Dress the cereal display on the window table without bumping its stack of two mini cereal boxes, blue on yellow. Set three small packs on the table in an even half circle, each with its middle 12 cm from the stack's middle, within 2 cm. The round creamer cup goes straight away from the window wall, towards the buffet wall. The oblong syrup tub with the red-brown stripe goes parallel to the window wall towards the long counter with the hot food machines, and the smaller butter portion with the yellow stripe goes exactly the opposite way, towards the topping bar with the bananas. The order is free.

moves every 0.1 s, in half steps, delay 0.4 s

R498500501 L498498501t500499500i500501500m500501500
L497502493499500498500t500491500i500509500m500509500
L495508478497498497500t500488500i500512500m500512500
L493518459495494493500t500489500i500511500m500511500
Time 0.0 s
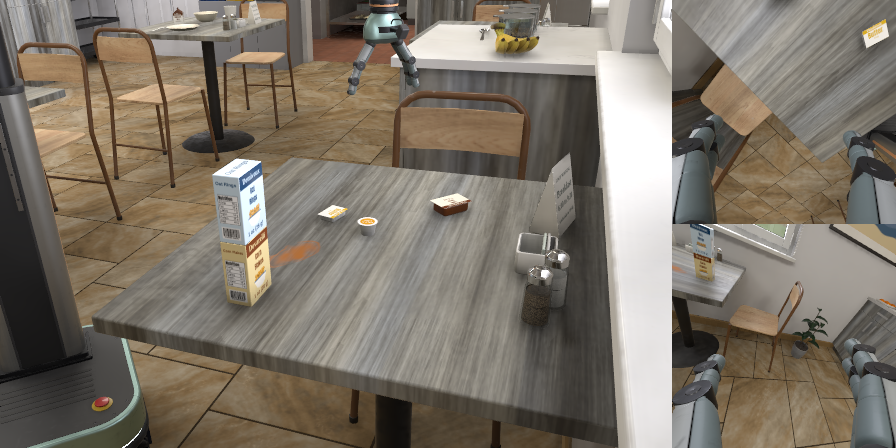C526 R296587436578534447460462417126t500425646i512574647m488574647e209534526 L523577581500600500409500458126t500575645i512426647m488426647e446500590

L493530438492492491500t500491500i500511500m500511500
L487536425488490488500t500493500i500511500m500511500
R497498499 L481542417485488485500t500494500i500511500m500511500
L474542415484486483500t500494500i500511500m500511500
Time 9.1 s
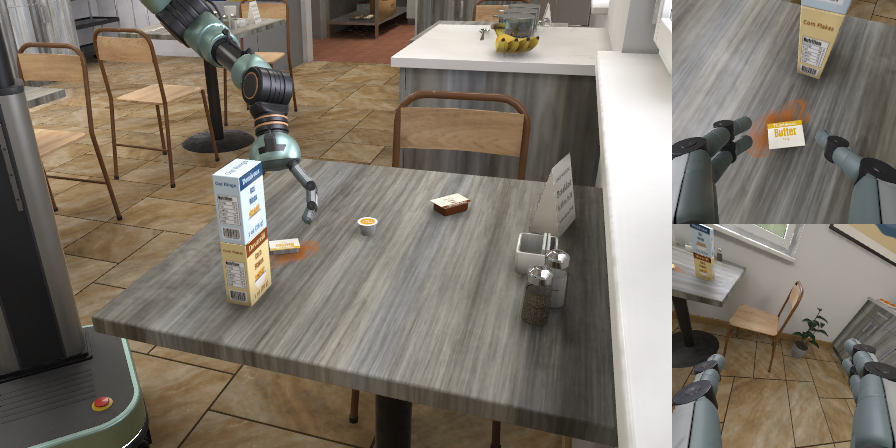C526 R296587436578534447460462417126t500425646i512574647m488574647e209534526 L473613491510584446401510498070t500544645i512457646m488457646e421540582

L499514494
L500524489
L500530489
L499532492
L499526498
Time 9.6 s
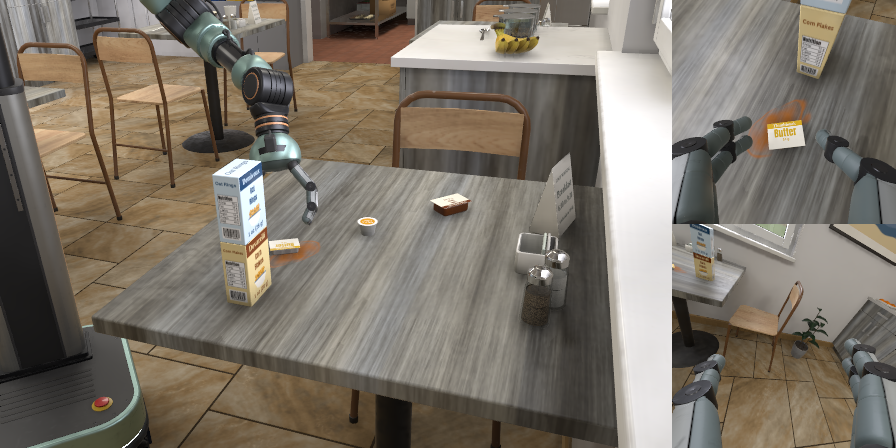C526 R296587436578534447460462417126t500425646i512574647m488574647e209534526 L473615490510584446401510498070t500544645i512457646m488457646e420541580

L498518501
L501510502
L499504503
hold
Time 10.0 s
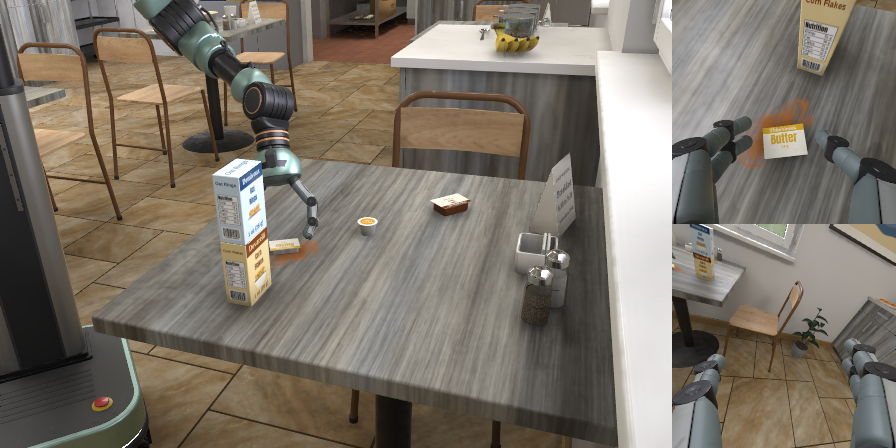C526 R296587436578534447460462417126t500425646i512574647m488574647e209534526 L473621488510584446401510498070t500544645i512457646m488457646e418544575

L498500501
hold
Lt500495500i500504500m500504500
Lt500487500i500512500m500512500
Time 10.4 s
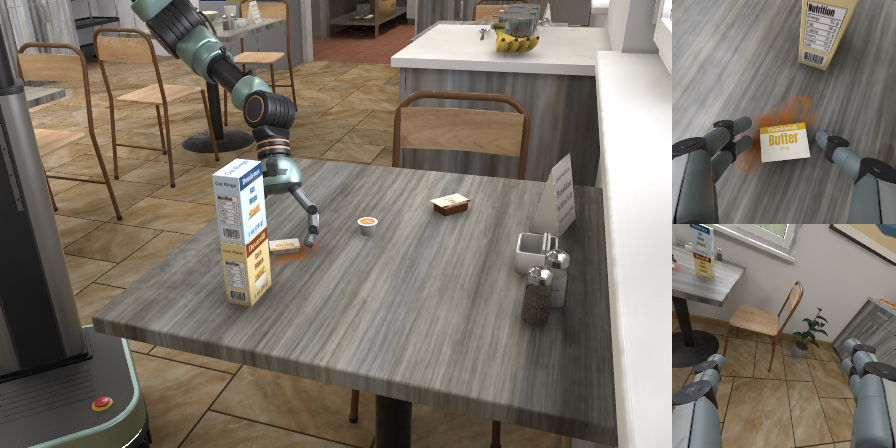C526 R296587436578534447460462417126t500425646i512574647m488574647e209534526 L473623488510584446401510498070t500544645i512457646m488457646e418544574

L501502502i500512500m500512500
L501502502t500488500i500512500m500512500
Lt500499500i500501500m500501500
Lt500495500i500503500m500503500
Lt500492499i500506499m500506499
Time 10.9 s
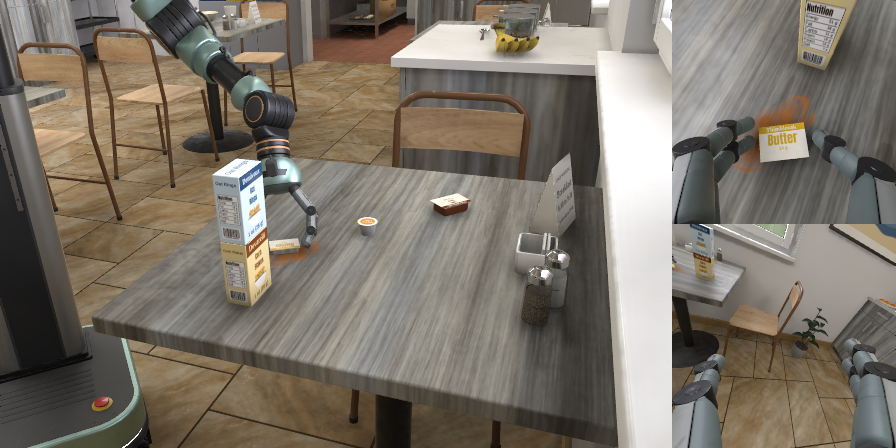C526 R296587436578534447460462417126t500425646i512574647m488574647e209534526 L473624488510584446401510498053t500535645i512465646m488466646e418544573

Lt500489498i500508499m500508499
hold
Lt500491498i500506499m500510498
Lm500511498
hold
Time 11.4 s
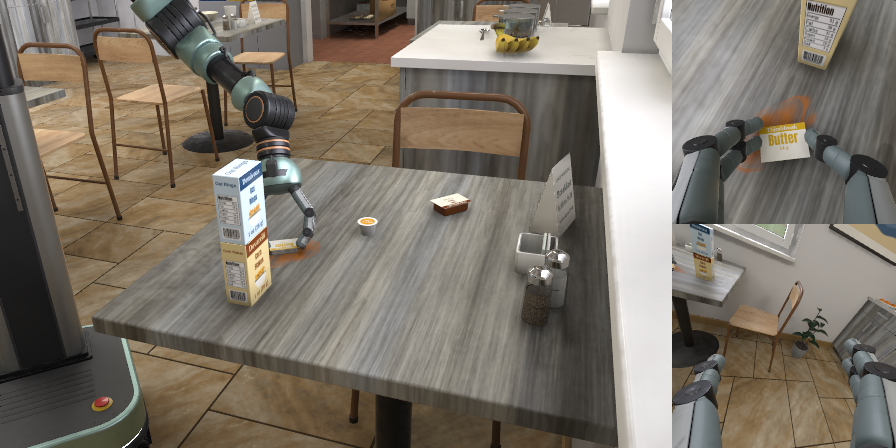C526 R296587436578534447460462417126t500425646i512574647m488574647e209534526 L473624488510584446401510498041t500529645i512472646m488470646e418544573

hold
L498484501
L499470498500498500500
L499464492500488500500t500495499i500498500m500510498
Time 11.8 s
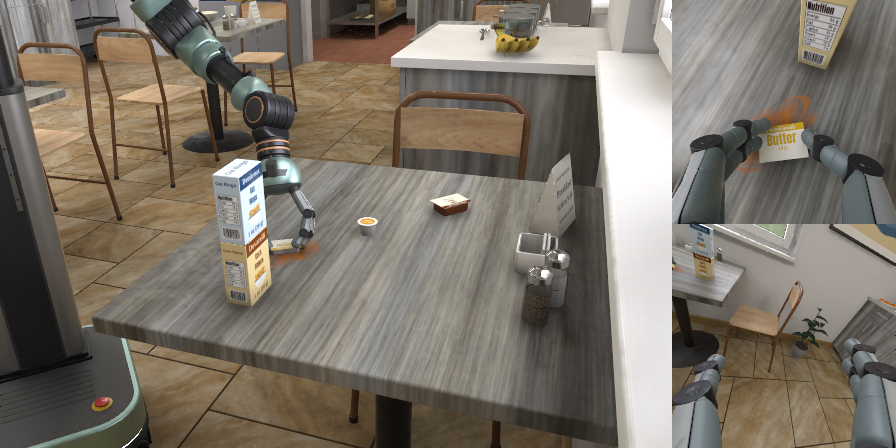C526 R296587436578534447460462417126t500425646i512574647m488574647e209534526 L473624488510584446401511498036t500527645i512479645m488470646e418544573

L496470486500476500500t500498500i500496501m500508499
L496482482500472500500
L495490478498474501500
L494498476498478501500t500496499m500507499
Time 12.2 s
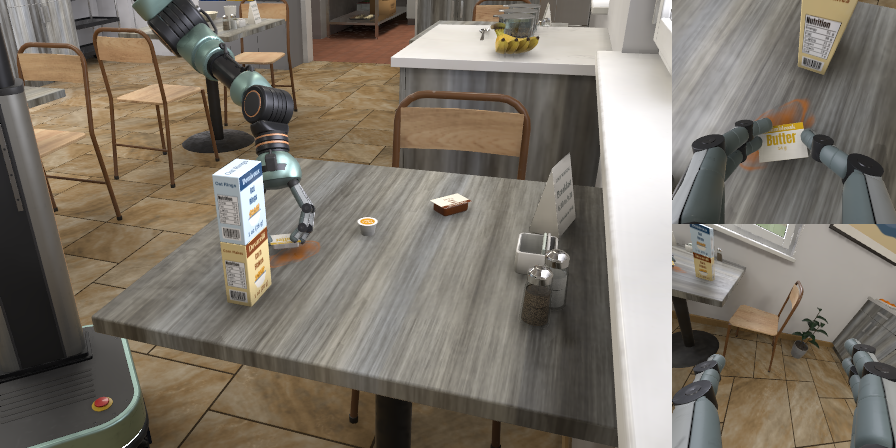C526 R296587436578534447460462417126t500425646i512574647m488574647e209534526 L473619487512584447401510494036t500527645i512479645m488470647e418543576

L496508480500480500500
L496520486
L499528494499496498500
L499526498
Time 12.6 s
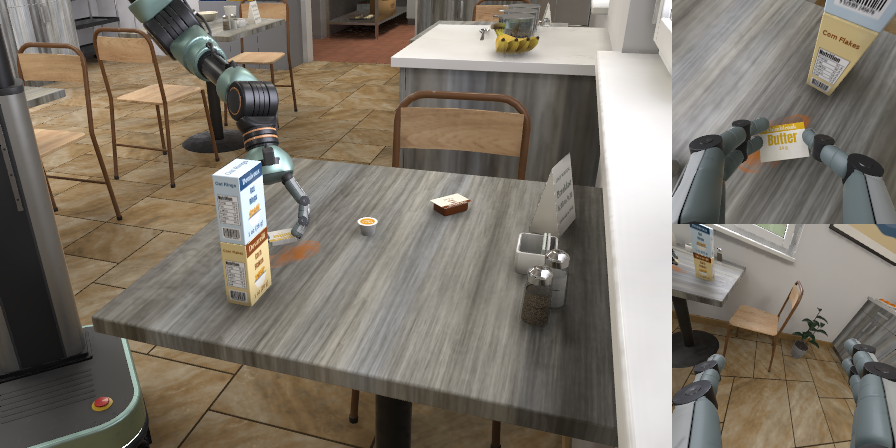C526 R296587436578534447460462417126t500425646i512574647m488574647e209534526 L473617483521584450404510475039t500529646i512476646m488470647e415546574

L498518501
hold
hold
hold
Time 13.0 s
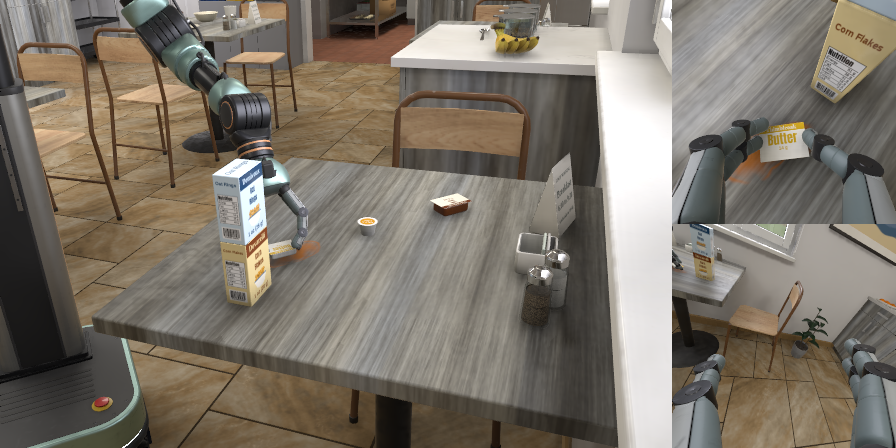C526 R296587436578534447460462417126t500425646i512574647m488574647e209534526 L473623481525584451405510470039t500528646i512476646m488470647e412548569

Lt500497499m500505499
Lt500499500m500502500
Lt500501500i500499500m500499500
Lt500502500i500497500m500498500
Lt500504500i500496500m500497500
Lt500505500i500495500m500496500
Lt500508500i500491501m500494500
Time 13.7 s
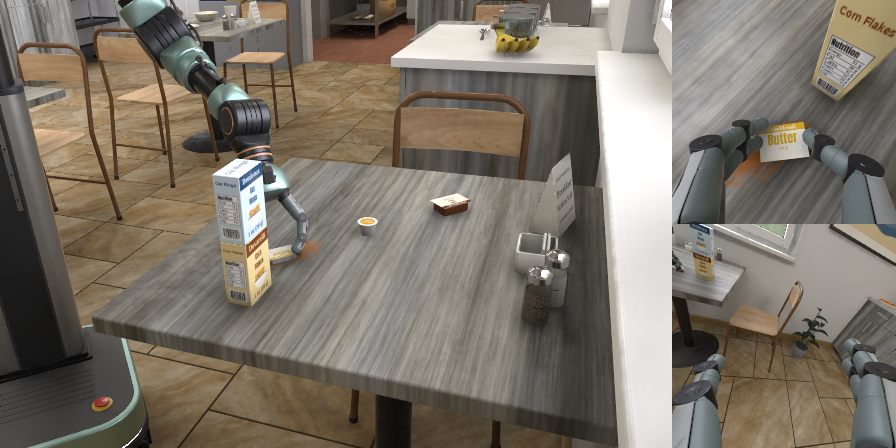C526 R296587436578534447460462417126t500425646i512574647m488574647e209534526 L472624481525584451405510470040t500529646i512475646m488469647e412548569

Lt500508500m500496500
Lt500507500
Lt500506500i500497500
hold
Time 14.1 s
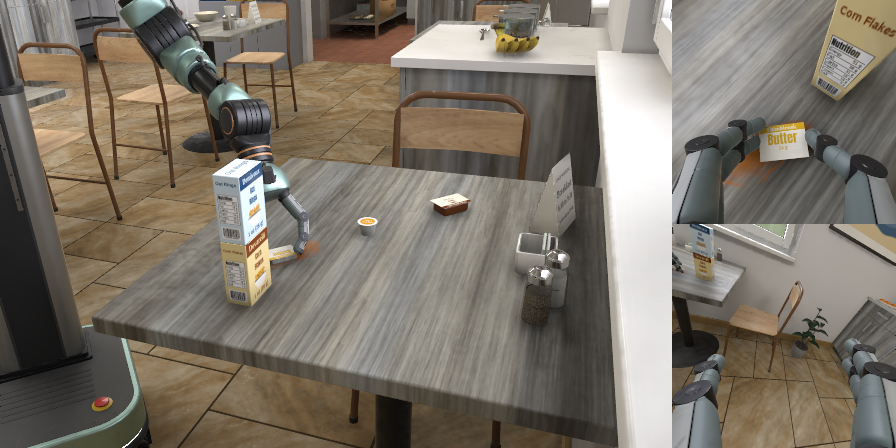C526 R296587436578534447460462417126t500425646i512574647m488574647e209534526 L473624481525584451405510470051t500534645i512468646m488465647e412548569

Lm500500499
hold
Lt500501501
Lt500500501
hold
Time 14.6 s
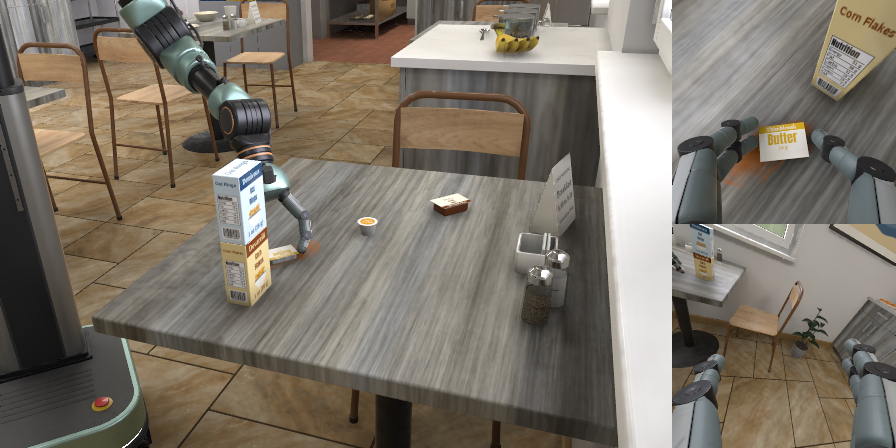C526 R296587436578534447460462417126t500425646i512574647m488574647e209534526 L472623481525584451405510470059t500540646i512464647m488464646e412548569

Lt500499500
L500496500t500505500i500494500m500495501
L499482503t500506500m500494501
L497464508t500505500m500495500
L497440519500494500500t500501500
L503426531502488499500
L533440545502482499500
L566464552503476501500
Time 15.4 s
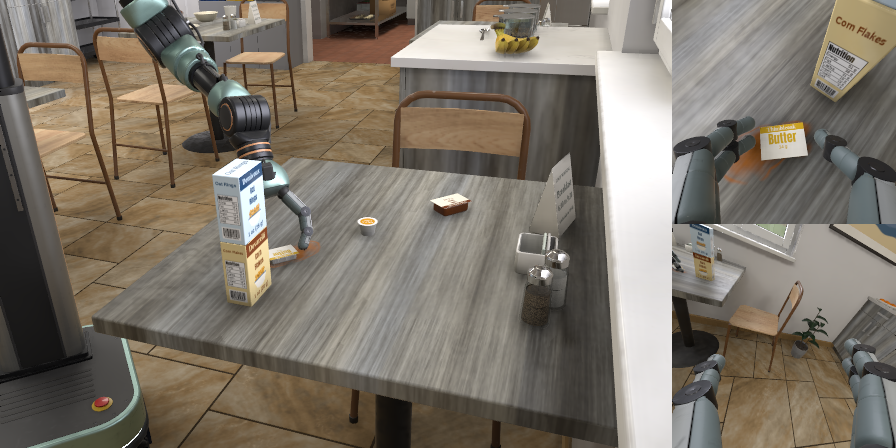C526 R296587436578534447460462417126t500425646i512574647m488574647e209534526 L472620481525584451405510470068t500544646i512459647m488459647e413547571

L587480554503472501500
L590488550504470500500
L591492550504470498500
L588496547504472498500
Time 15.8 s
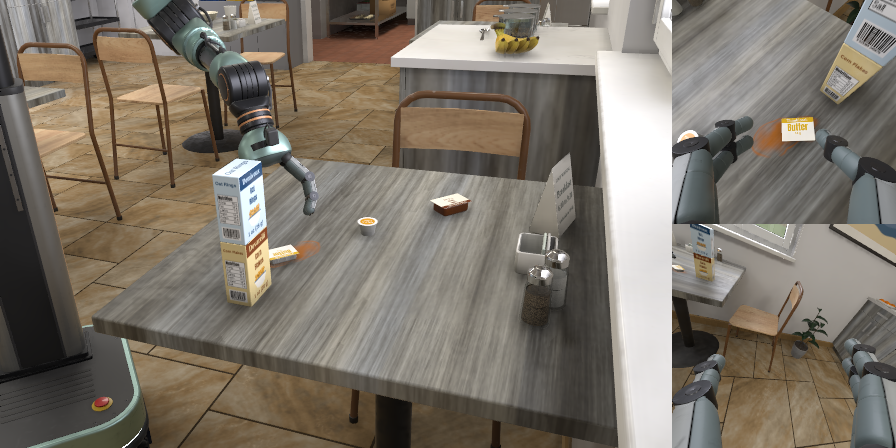C526 R296587436578534447460462417126t500425646i512574647m488574647e209534526 L479608490531584456410511458068t500544646i512459647m488458646e420541581

L575506537504478498500
L562512527502484499500
L539516516502490499500
L523516507
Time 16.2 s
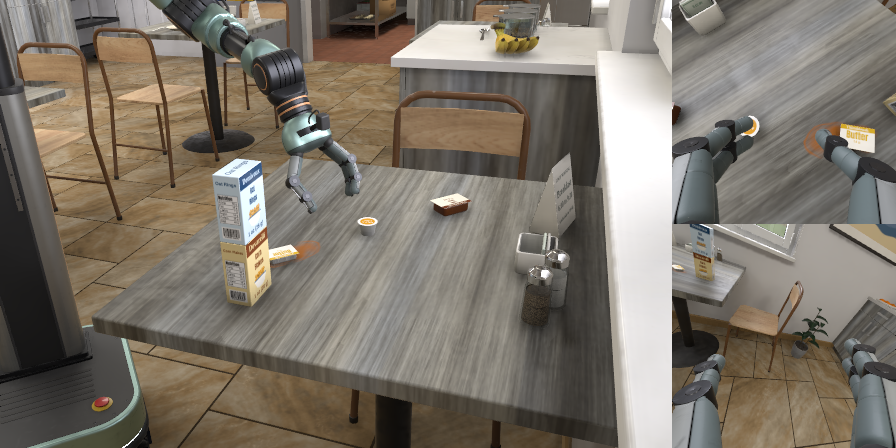C526 R296587436578534447460462417126t500425646i512574647m488574647e209534526 L499607501539586466421512440068t500544646i512458647m488458646e426536580

L508510503
hold
hold
L498498501
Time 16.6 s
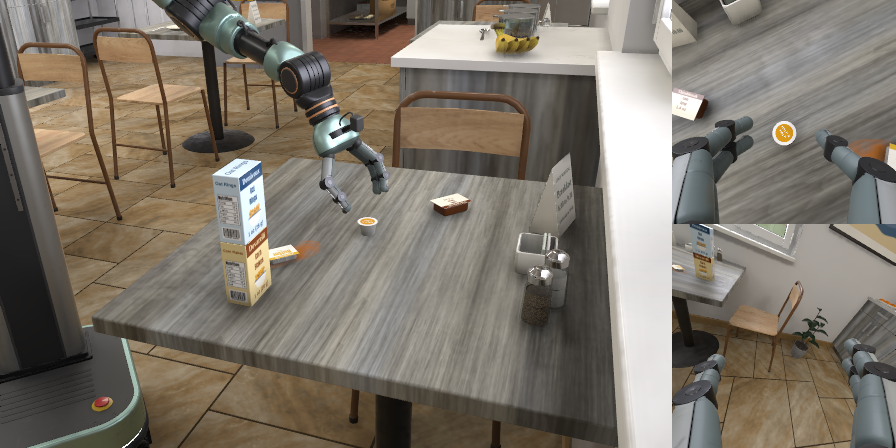C526 R296587436578534447460462417126t500425646i512574647m488574647e209534526 L509610505542586470426513434068t500544646i512458647m488458646e428536573

hold
hold
hold
L502506499t500495500i500505500m500505500
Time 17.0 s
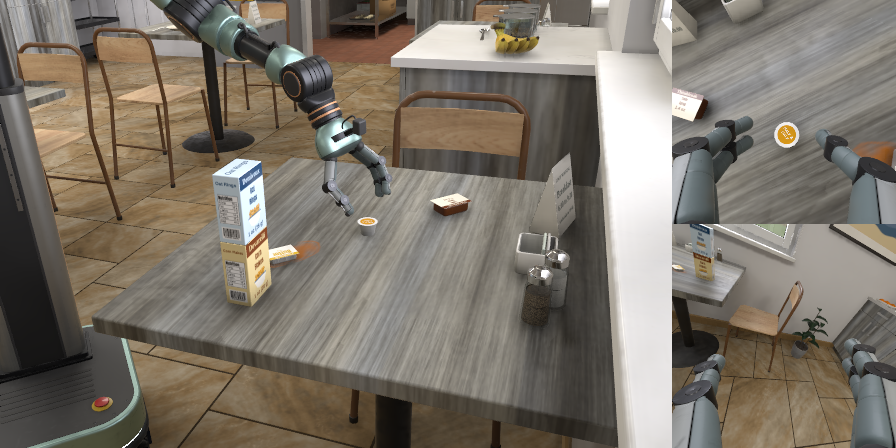C526 R296587436578534447460462417126t500425646i512574647m488574647e209534526 L510611505542586471426513434068t500544646i512458647m488458646e428536572

L503516497
L506526493i500505500m500505500
L506532493i500501500m500501500
L504532494t500495499i500504499m500504500
L499526498t500498500i500502500m500501500
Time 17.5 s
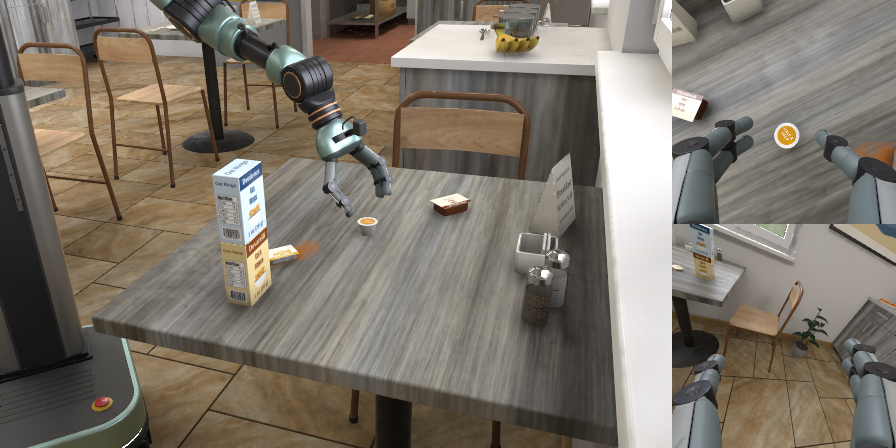C526 R296587436578534447460462417126t500425646i512574647m488574647e209534526 L510613505542586471426513434062t500540646i512461647m488461646e428536570

L498520501t500494499i500505500m500505500
L499512503t500501500i500499500m500499500
Lt500501500m500499500
L498500501
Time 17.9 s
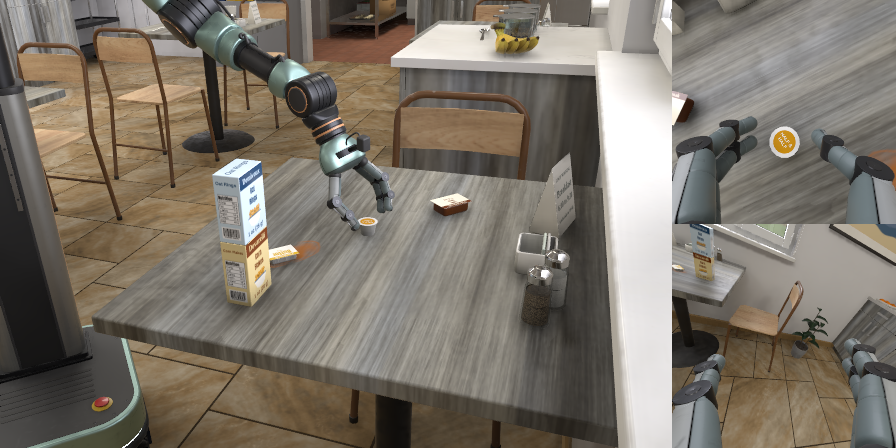C526 R296587436578534447460462417126t500425646i512574647m488574647e209534526 L511619503542586471426513434056t500537645i512464646m488464646e427537562

Li500499500m500499500
hold
Lt500496500i500504500m500504500
Lt500488500i500512500m500512500
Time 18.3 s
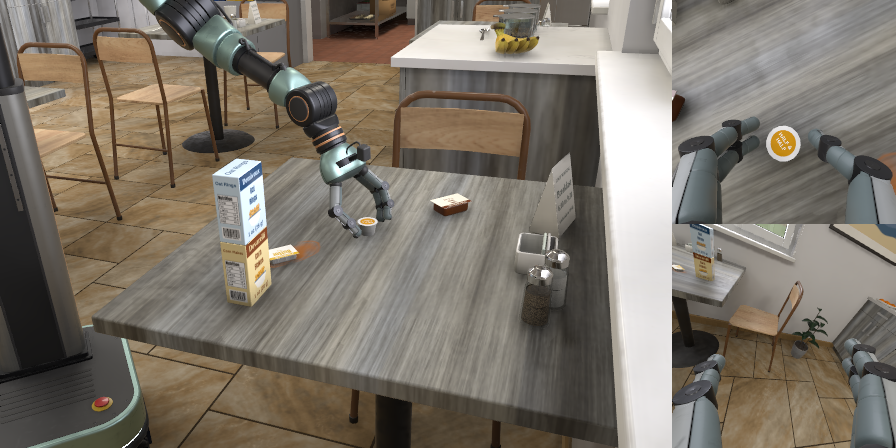C526 R296587436578534447460462417126t500425646i512574647m488574647e209534526 L511622503542586471426513434055t500537645i512464646m488464646e427538561

Lt500488500
Lt500488500i500512500m500512500
Lt500492500i500508500m500508500
Lt500496499i500503499m500503499
Lt500493498i500505499m500505499
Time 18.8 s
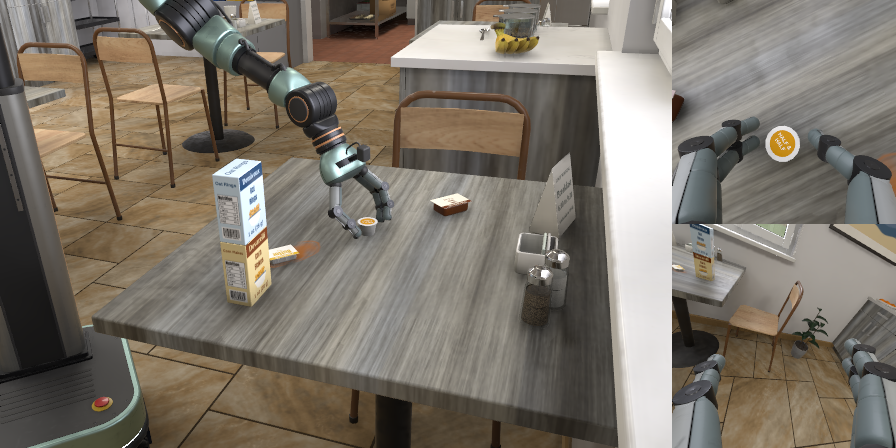C526 R296587436578534447460462417126t500425646i512574647m488574647e209534526 L511622503542586471426513434043t500530646i512470647m488470647e427538561

Lt500493498i500505499m500506499
Lt500498501i500502501m500502501
Lt500503501i500498501m500498501
Lt500499500i500501500m500501500
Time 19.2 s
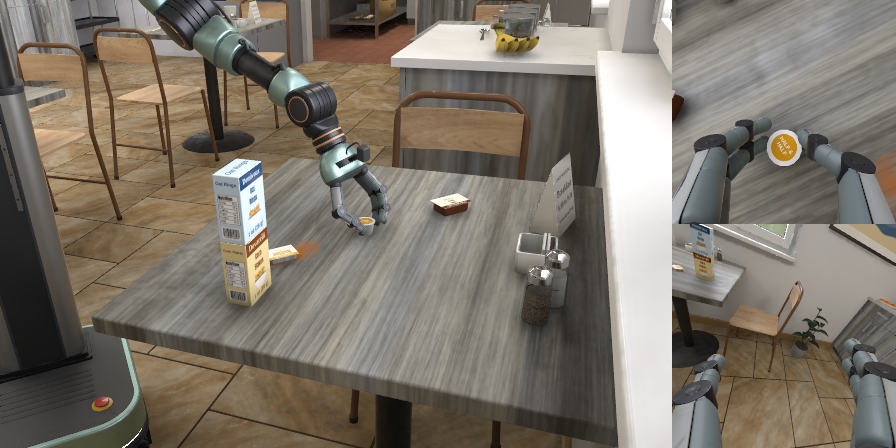C526 R296587436578534447460462417126t500425646i512574647m488574647e209534526 L511622503542586471426513434025t500521645i512479646m488479646e427538561

Lt500500501i500502500m500502500
Lt500497499m500503499
Lt500495499i500504499m500504499
Lt500501500i500501500m500501500
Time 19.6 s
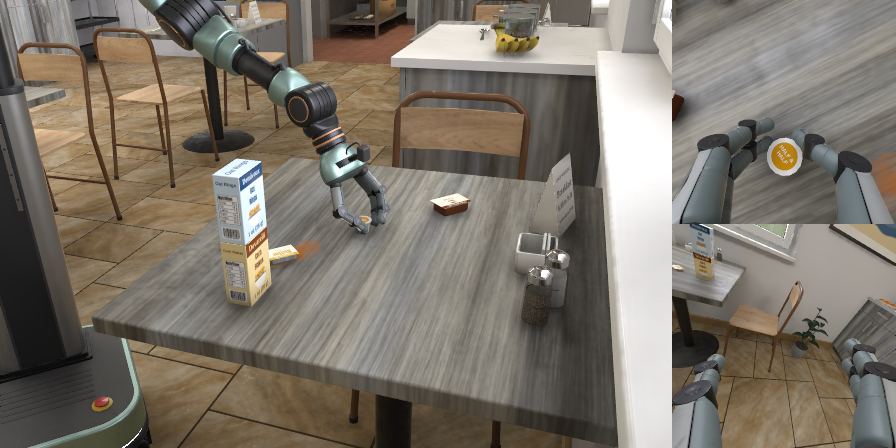C526 R296587436578534447460462417126t500425646i512574647m488574647e209534526 L511622503542586471426513434018t500517645i512483646m488482646e427538561

Lt500502501
Lm500499501
Lt500504501i500497501m500497501
Lt500511500i500489500m500489500
Lt500519500i500481500m500481500
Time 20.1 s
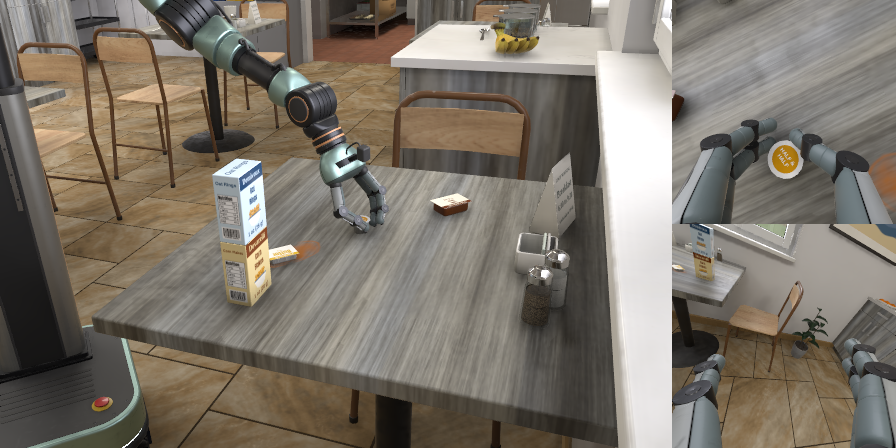C526 R296587436578534447460462417126t500425646i512574647m488574647e209534526 L511622503542586471426513434015t500516645i512484646m488484646e427538561

Lt500518500i500482500m500482500
hold
hold
hold
hold
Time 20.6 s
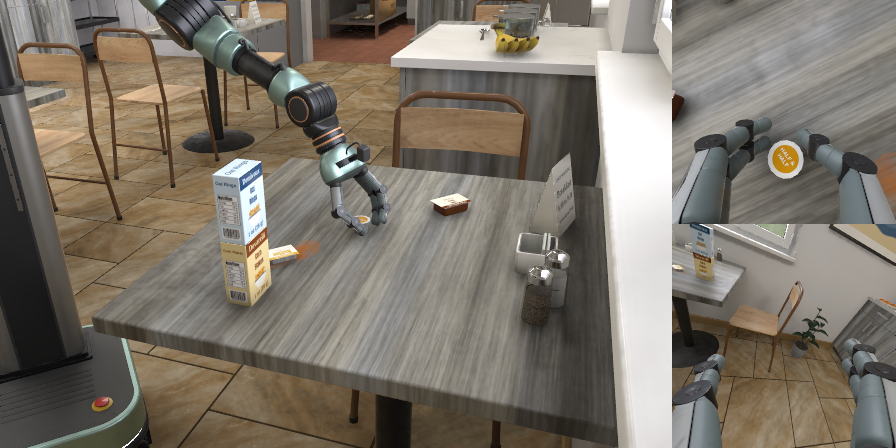C526 R296587436578534447460462417126t500425646i512574647m488574647e209534526 L511622503542586471426513434047t500533646i512469647m488469647e427538561

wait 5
L498498501501498502500
L497498503502498504500
L493498505501496508500
L492498508503492512500
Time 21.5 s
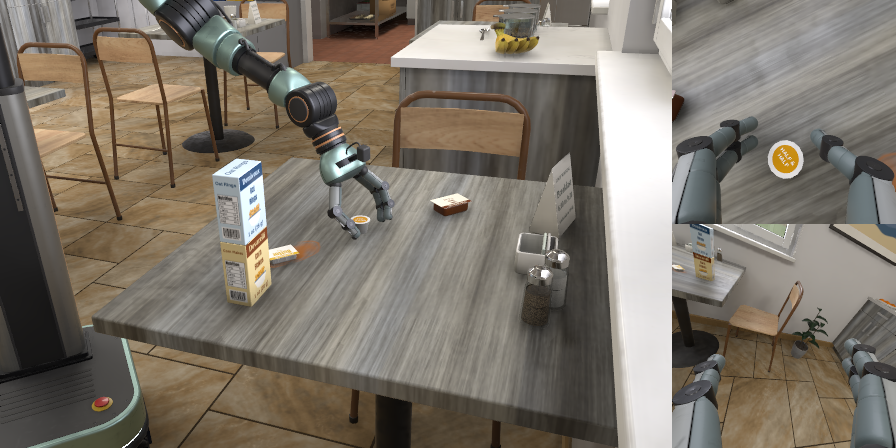C526 R296587436578534447460462417126t500425646i512574647m488574647e209534526 L511622503542586471426513434058t500538646i512464647m488463647e427538561

L492496506504488514500
L493498505505488515500
L494498507505490515500
L492498506503488516500
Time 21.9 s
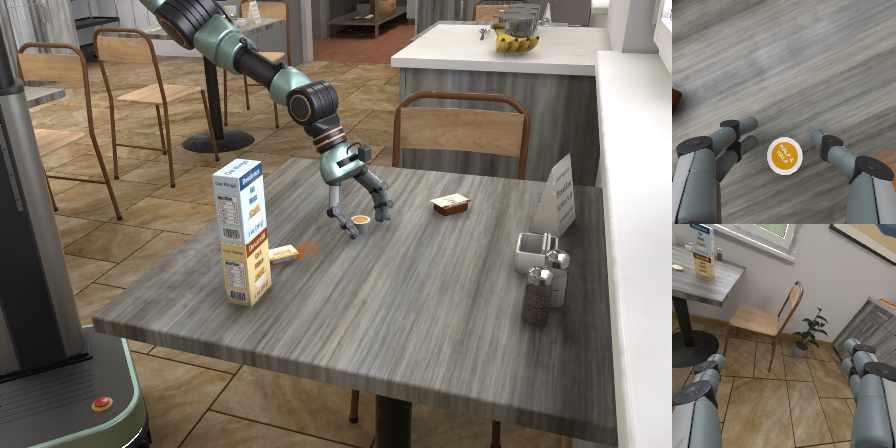C526 R296587436578534447460462417126t500425646i512574647m488574647e209534526 L510622504538589473428510431058t500538646i512464647m488463647e428537560

L492498508505488515500
L492500508505490515500
L493500505503492512500
L495498502501494508500
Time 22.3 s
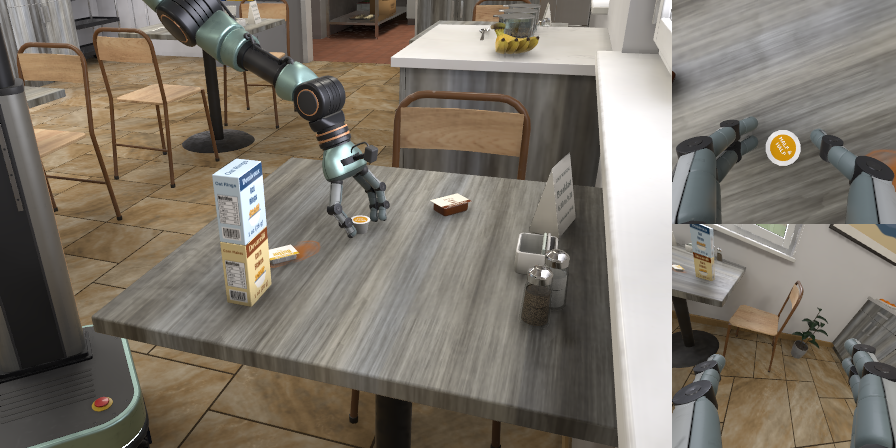C526 R296587436578534447460462417126t500425646i512574647m488574647e209534526 L509622505530593479434504425058t500538646i512464647m488463647e430535555

hold
L497498503
hold
hold
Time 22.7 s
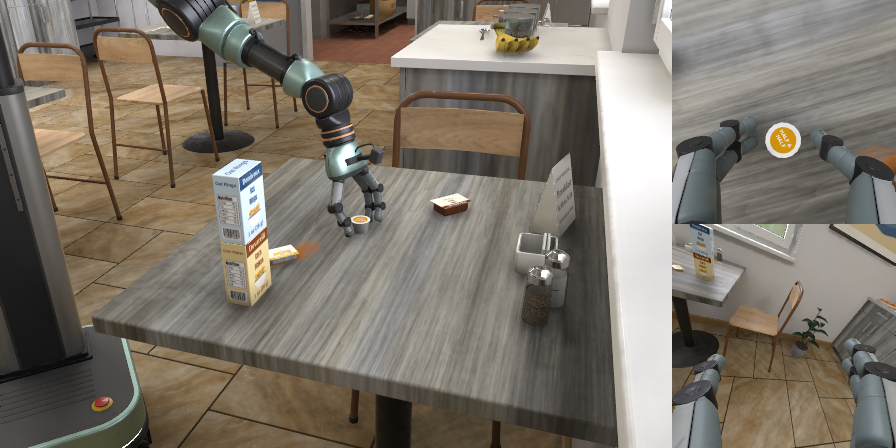C526 R296587436578534447460462417126t500425646i512574647m488574647e209534526 L507623506522596483438500421058t500538646i512464647m488463647e432532551

hold
Lt500494500i500506500m500506500
Lt500488500i500512500m500512500
Lt500488500i500512500m500512500
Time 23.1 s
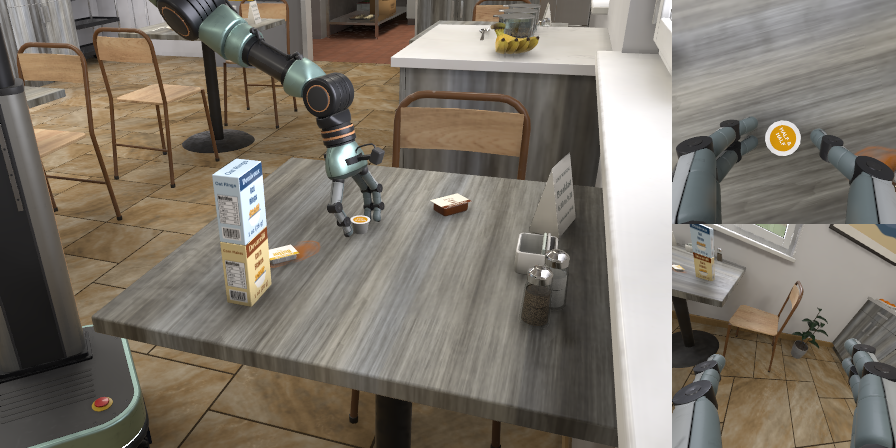C526 R296587436578534447460462417126t500425646i512574647m488574647e209534526 L507623507522596483439500421058t500538646i512464647m488463647e432532551

Lt500488500i500512500m500512500
Lt500497499i500502499m500503499
Lt500499500i500501500m500501500
Lt500498500i500501500m500501500
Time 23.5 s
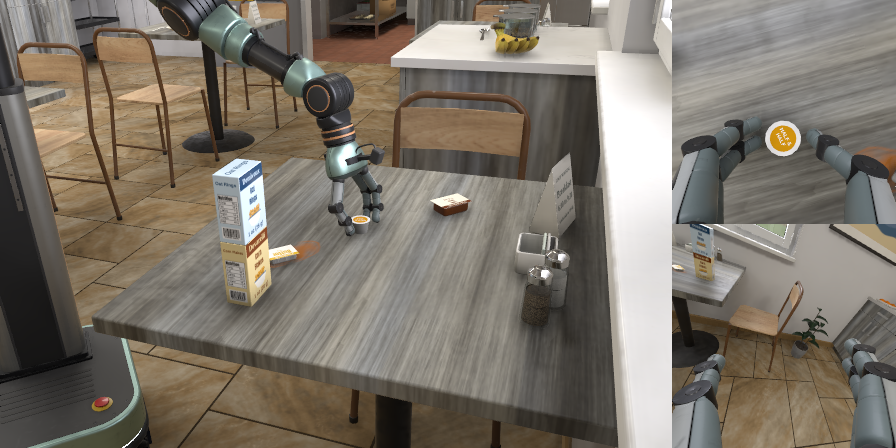C526 R296587436578534447460462417126t500425646i512574647m488574647e209534526 L507623507522596483439500421037t500527646i512474647m488474647e432532551

Lt500494499i500505499m500504499
Lt500499500i500501500m500501500
Lt500499500i500501500m500501500
Lt500496499i500502500m500503500
Lt500493498i500504499m500505499
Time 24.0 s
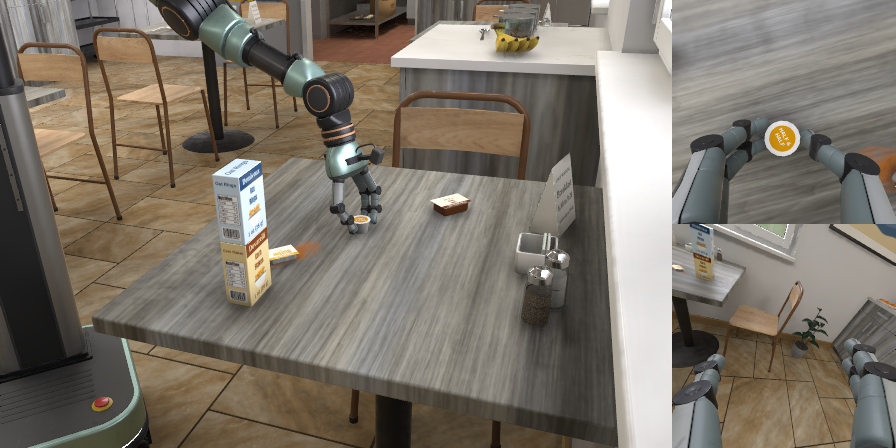C526 R296587436578534447460462417126t500425646i512574647m488574647e209534526 L507623507522596483438500421028t500523645i512478646m488477647e432532551

hold
Li500505499m500505499
hold
Lm500506499
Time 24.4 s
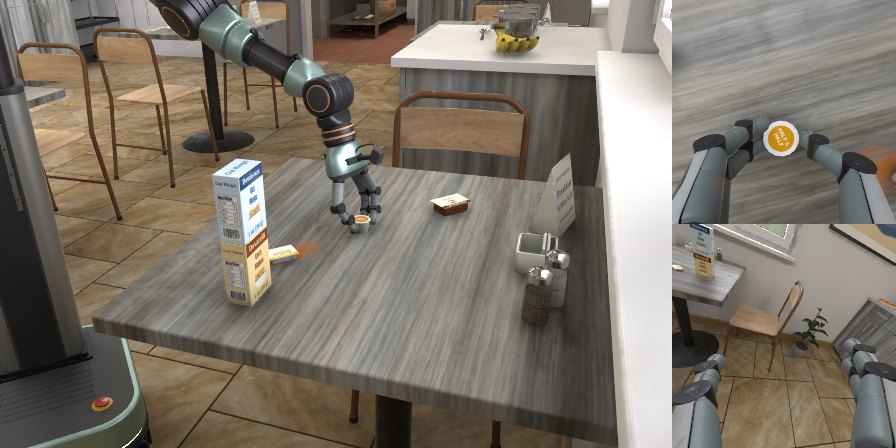C526 R296587436578534447460462417126t500425646i512574647m488574647e209534526 L507623507522596483438500421025t500521645i512479646m488479647e432532551

hold
L498492501
L494478501
L483466501
L464460498500502500500
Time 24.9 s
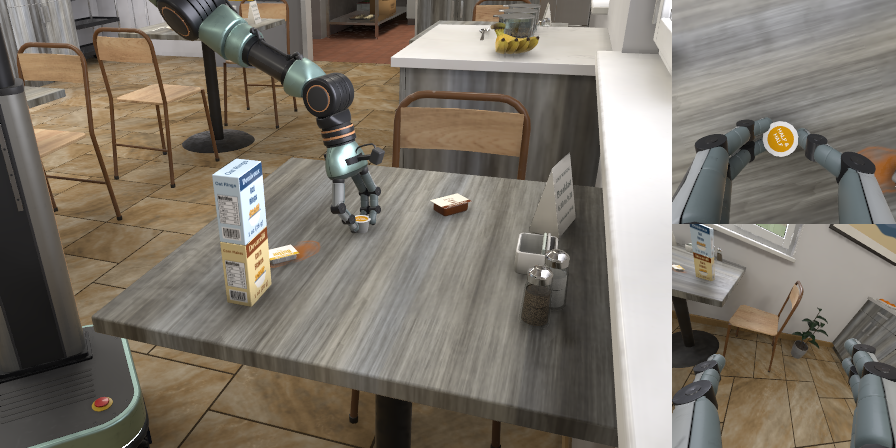C526 R296587436578534447460462417126t500425646i512574647m488574647e209534526 L507623507522596483438500421024t500520645i512480646m488479647e432532551

L447460495500504500500
L430466489500504500500
L411474480500506500500
L401484473498508501500
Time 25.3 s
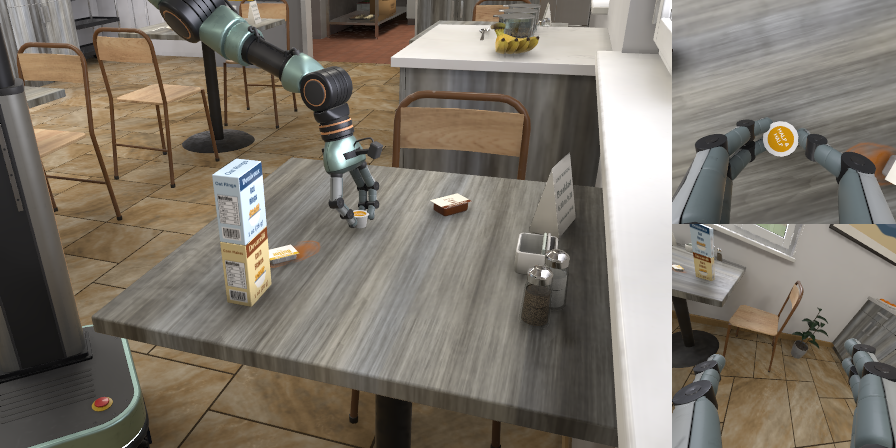C526 R296587436578534447460462417126t500425646i512574647m488574647e209534526 L504617506522596483438500421024t500520645i512480646m488479647e430535560

L401492469499508503500
L400496465501508502500
L401498463500508500500
L403498462500508500500
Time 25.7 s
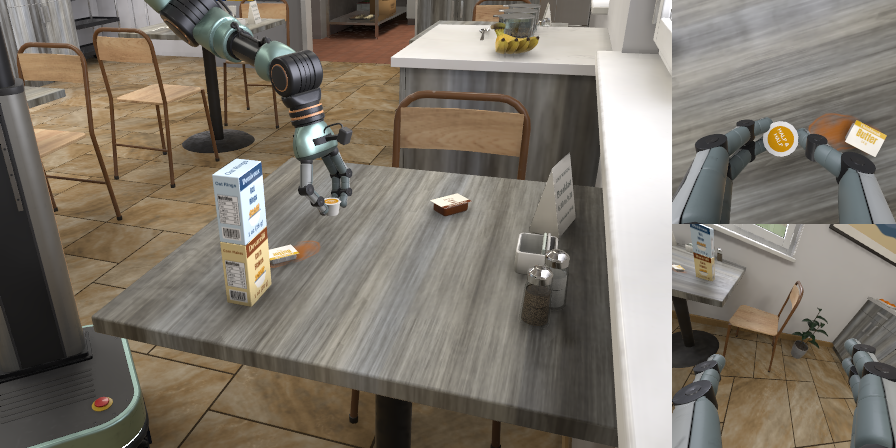C526 R296587436578534447460462417126t500425646i512574647m488574647e209534526 L489612503522596482435501424024t500520645i512480646m488479647e424539573

L405498456500508500500
L409498450501508502500
L412500444501508502500
L418500437498508501500
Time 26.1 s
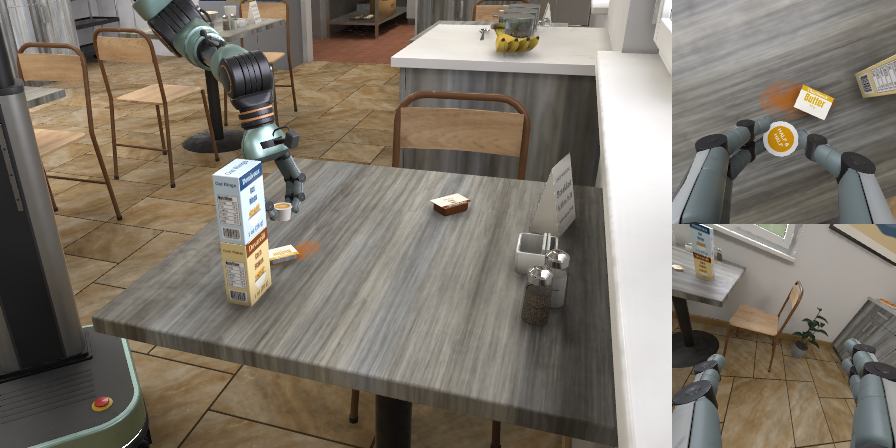C526 R296587436578534447460462417126t500425646i512574647m488574647e209534526 L467612495521596481431501428024t500520645i512480646m488479647e414546574

L427500433498508501500
L439502435500506500500
L449508439500504500500
L464518448500504500500
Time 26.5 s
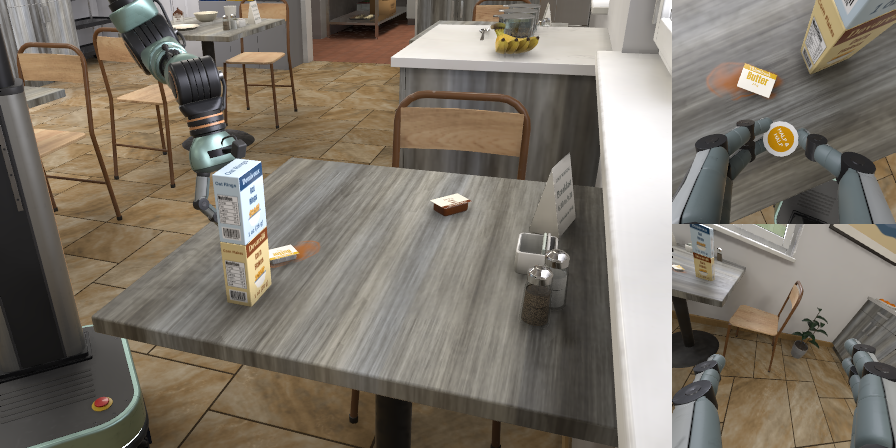C526 R296587436578534447460462417126t500425646i512574647m488574647e209534526 L448612483519596480427500432024t500520645i512480646m488479647e400554565

L481528456500504500500
L494532470
L497534484
L499528494
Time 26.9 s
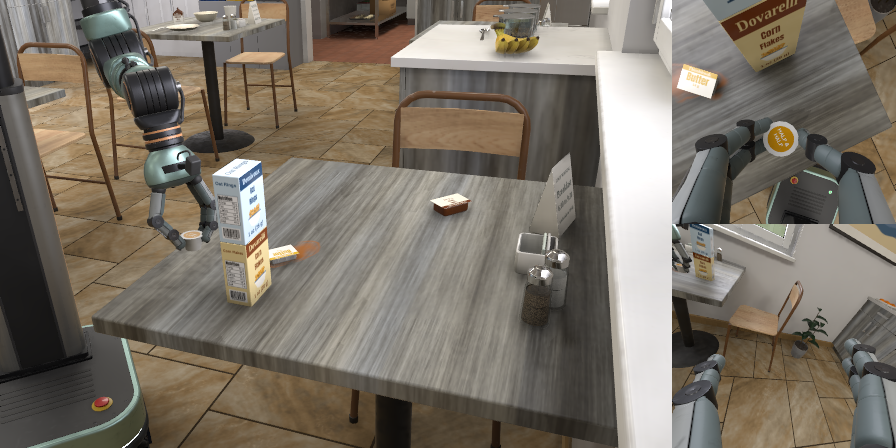C526 R296587436578534447460462417126t500425646i512574647m488574647e209534526 L435613469518596479424500435024t500520645i512480646m488479647e389556551

L502520499
L501512502
hold
hold
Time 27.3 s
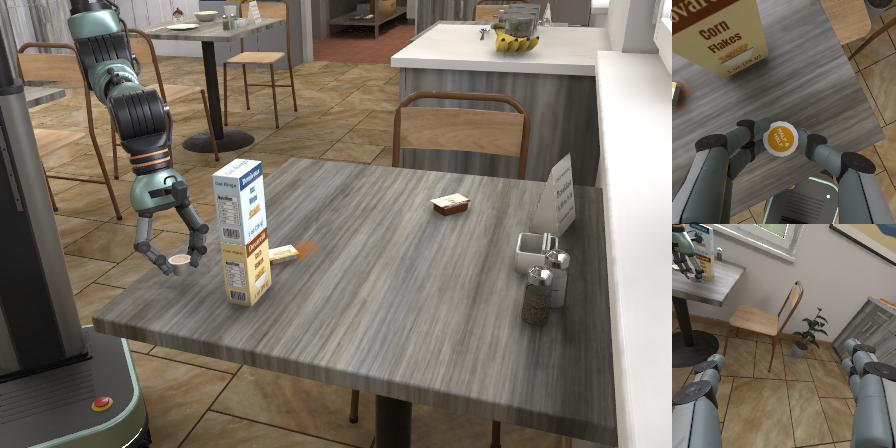C526 R296587436578534447460462417126t500425646i512574647m488574647e209534526 L434621463518596479423500436024t500520645i512480646m488479647e388555546

hold
hold
hold
hold
